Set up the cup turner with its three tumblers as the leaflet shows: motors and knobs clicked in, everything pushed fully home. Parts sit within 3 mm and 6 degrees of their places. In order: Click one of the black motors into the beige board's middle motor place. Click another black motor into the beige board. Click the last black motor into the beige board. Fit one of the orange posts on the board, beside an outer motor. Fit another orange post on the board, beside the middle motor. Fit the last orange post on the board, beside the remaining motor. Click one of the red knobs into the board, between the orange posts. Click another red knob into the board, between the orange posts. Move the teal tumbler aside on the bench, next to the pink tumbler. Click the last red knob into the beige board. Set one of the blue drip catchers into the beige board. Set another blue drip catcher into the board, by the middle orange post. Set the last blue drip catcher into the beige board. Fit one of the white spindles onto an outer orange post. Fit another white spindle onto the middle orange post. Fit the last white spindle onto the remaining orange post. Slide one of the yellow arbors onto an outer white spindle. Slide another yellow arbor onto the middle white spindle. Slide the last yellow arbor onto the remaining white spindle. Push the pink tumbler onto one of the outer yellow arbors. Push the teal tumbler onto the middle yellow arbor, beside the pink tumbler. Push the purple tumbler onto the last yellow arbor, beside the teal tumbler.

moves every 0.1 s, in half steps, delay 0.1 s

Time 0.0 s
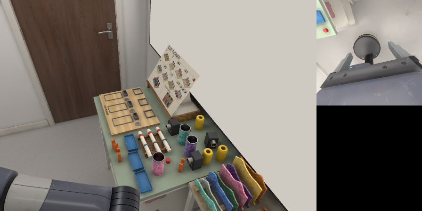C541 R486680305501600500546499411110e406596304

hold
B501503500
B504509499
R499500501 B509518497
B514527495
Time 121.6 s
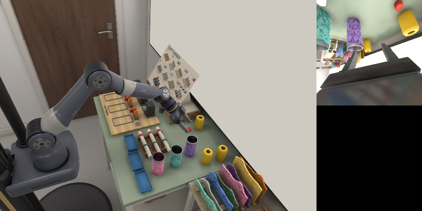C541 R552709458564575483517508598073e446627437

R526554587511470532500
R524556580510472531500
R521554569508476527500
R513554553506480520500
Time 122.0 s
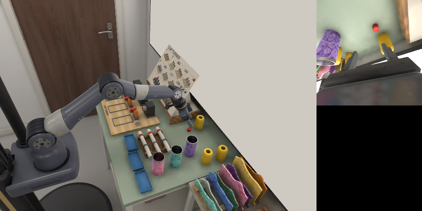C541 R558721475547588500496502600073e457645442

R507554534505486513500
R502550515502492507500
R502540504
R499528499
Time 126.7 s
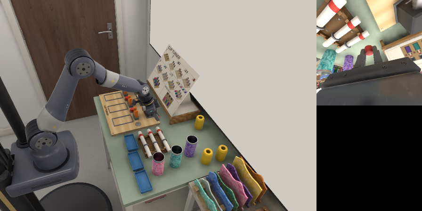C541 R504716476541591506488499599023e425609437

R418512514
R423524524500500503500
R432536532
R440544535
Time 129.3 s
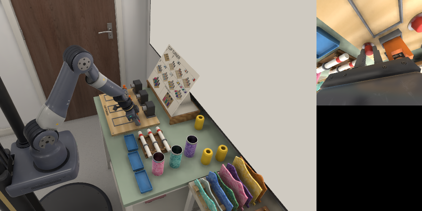C541 R481736486540591505488499599023e423614450

hold
R499500499
R499502499
R499506499
R499508499
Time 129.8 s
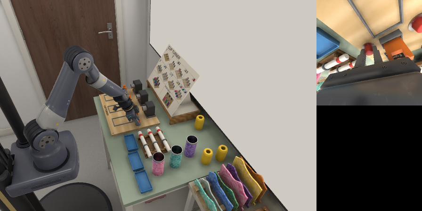C541 R481737486541591505488499599023e424614450

R499512499
R499518499
R499522499
R497524500
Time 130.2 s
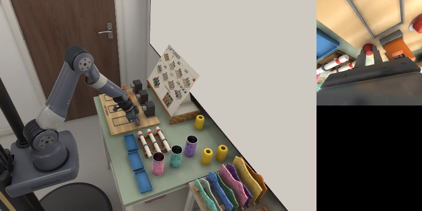C541 R481737486542591506488499599023e424615450

hold
hold
R499506499
R499494499
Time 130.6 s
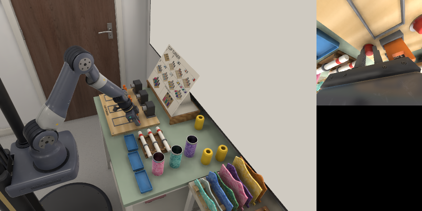C541 R481738486541591505488500599023e424615450

R499492499
hold
hold
R499490499500500500516
hold
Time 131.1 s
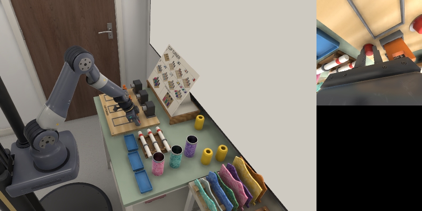C541 R481738486540591505488500599023e424614450

hold
R497500497
hold
hold
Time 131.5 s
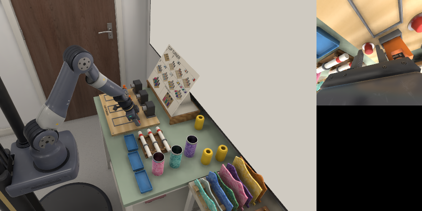C541 R481737486540591505488500599039e423614450

R500490497
R500474497
R500460494500502500500
R498452490501506501500
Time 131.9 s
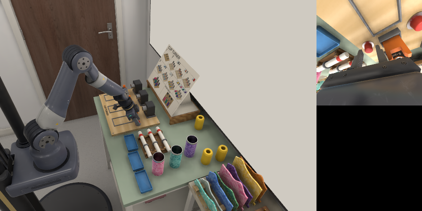C541 R481733486540591505488500599039e421611447

R496462480504516504500
R496486469506526508500
R496502458506536511500
R492508449508546512500
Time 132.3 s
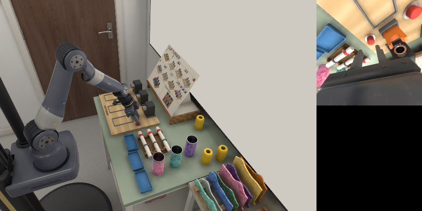C541 R481727481537593502503496600039e419608443

R489508444508550515500
R491508442508550515500
R491508442509552514500
R491506442509552514500
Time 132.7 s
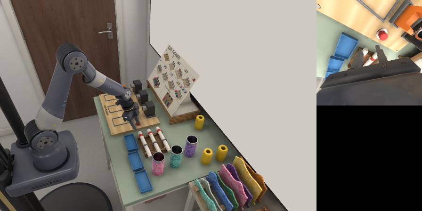C541 R479729469526596497540492591039e421608439

R489506444508552515500
R489508444508550515500
R491508445509550514500
R490506447509550514500
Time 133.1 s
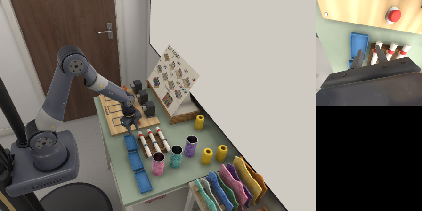C541 R477731457513599496573493568039e424607433

R491506451508546515500
R493504458508540512500
R495508468506530508500
R495514479503520506500
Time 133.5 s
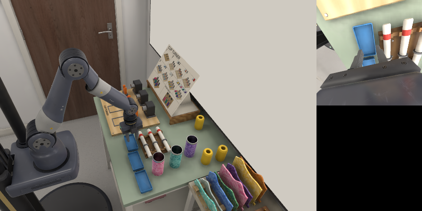C541 R475733447503600500592498540039e427607428

R497518489502510504500
R498514496
R500510497
hold
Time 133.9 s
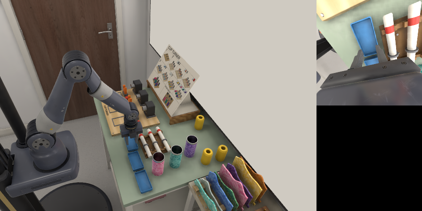C541 R475736445500600501594500534039e430609428

hold
hold
R499500499
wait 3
R500498500500500500535
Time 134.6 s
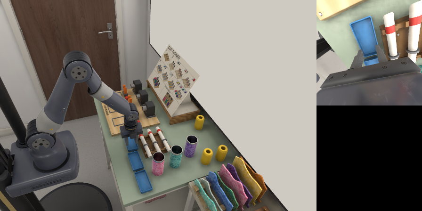C541 R475737445500600501594499534039e430609428

hold
R499500499
hold
hold
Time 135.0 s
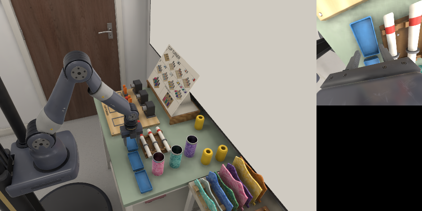C541 R475737445500600500594500534068e430609428

hold
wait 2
R500504500
R500516500
R500524500
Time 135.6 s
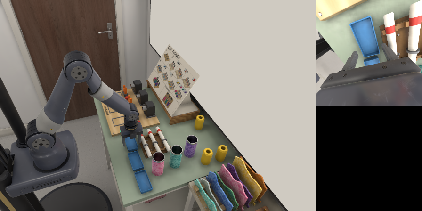C541 R475738445500600501594499534074e431610428

R499526501
R499520501499500499500
hold
hold
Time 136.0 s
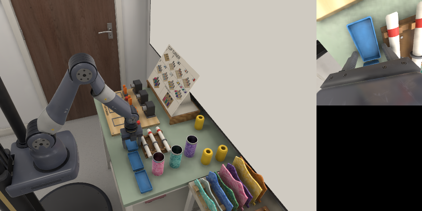C541 R475743446501600500594499534074e434612430

hold
R500500497500500500460
R500500497500500500460
R499500499500500500460
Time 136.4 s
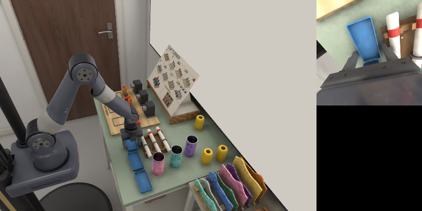C541 R475743446501600500594499534064e434612430

R499498499500500500460
R499498499500500500490
R499498499500500500490
R499494499500500500490
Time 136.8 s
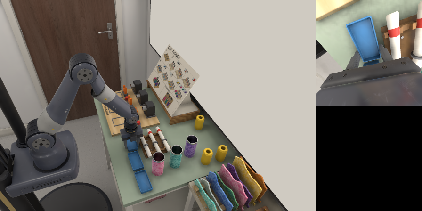C541 R475743446501600500594500534057e434612430

R500486500
R499476504500496500500
R493470513500492500500
R488470530500488500500
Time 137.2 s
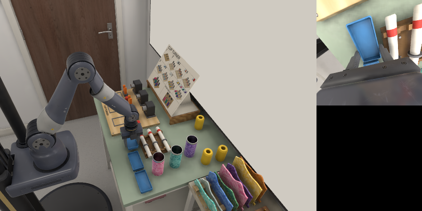C541 R475738447501600499593500537057e430610429

R481474553501478501500
R474474572501468501500
R471470585500464500500
R468468593501460499500
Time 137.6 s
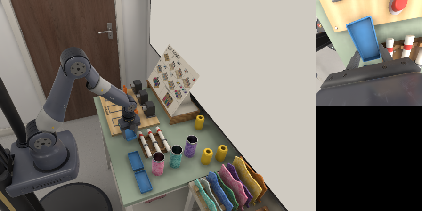C541 R469732462501600499583500556057e424608435

R465468596503458500500
R467472595501458501500
R465476596500458500500
R465482596500460500500
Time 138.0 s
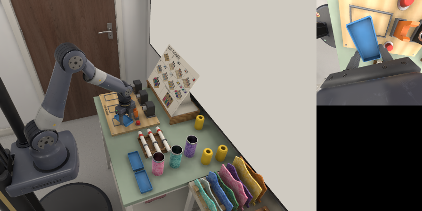C541 R462726484501600499561500579057e418608443

R465486596501458501500
R466490599501456501500
R466492599501458501500
R466494599501458501500
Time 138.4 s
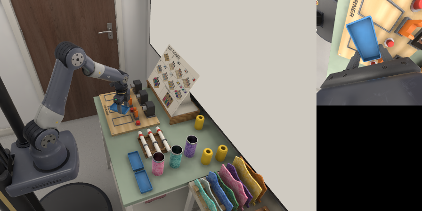C541 R454724506501600499533500595057e415612454

R467498595501458499500
R467504595501458499500
R467508597501458501500
R467512597501458501500
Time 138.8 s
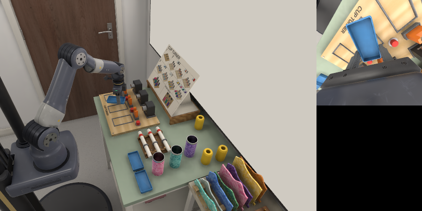C541 R447724528501600499500501600057e413620466

R467514595503458500500
R468514588503462500500
R472512577500466500500
R480512560500474500500
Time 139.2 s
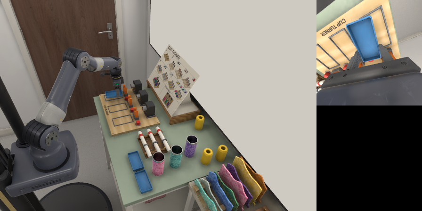C541 R440728548501600500471501596057e411632478

R486516539501484501500
R492520517503492500500
R496522504501496499500
R499516499
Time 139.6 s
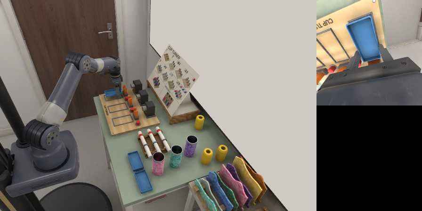C541 R438732553501600500463500593057e410637482

R500510497
R500506497
hold
hold
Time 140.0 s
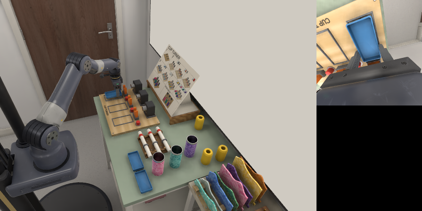C541 R438734554501600500463500593057e410638483

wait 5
R500498497
hold
hold
R498500496
R498502496
R497504497
R496506496
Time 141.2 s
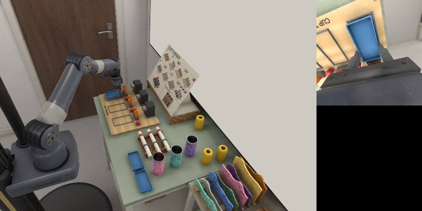C541 R438735553501600500463500593057e410638483

R496510496
R498510496
R500510497
R500508497
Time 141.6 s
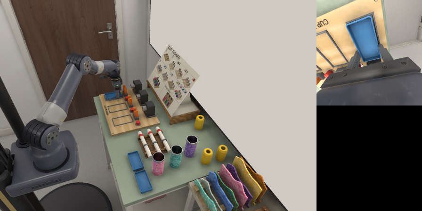C541 R438737553501600500463500593057e410639483

R500506497
R500506497
hold
hold
R500506497500500500517
